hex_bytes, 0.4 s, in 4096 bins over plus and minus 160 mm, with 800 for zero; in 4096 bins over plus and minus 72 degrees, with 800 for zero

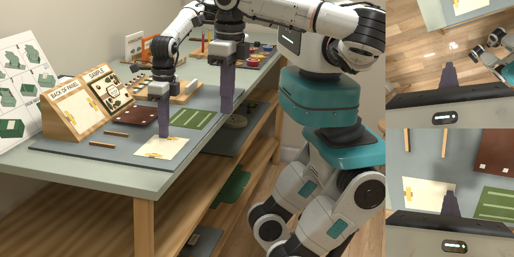R -75 602 1524, 0 100 0, 31 0 95, 0. L 87 419 1231, 0 100 0, 44 0 90, 0. Base. Camera 626, 1 36 93, 100 -2 0

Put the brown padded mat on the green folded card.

98F9856E27FC8045D0B7F800800800800800800FFF800800800
